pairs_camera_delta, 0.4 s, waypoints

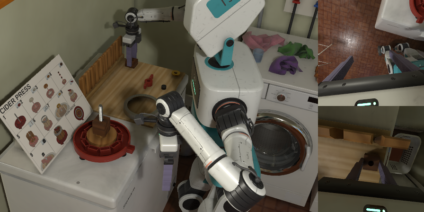R -141 -232 2239, -5 78 62, 35 -57 74, 51. L 18 198 1345, -5 78 62, -5 -62 78, 128. Base. Camera 1243, 5 -79 -62

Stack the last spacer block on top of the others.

R: position x=+1 y=-9 z=-7 grip=-10 | base forward=+0 left=+0 turn_left=+0.0
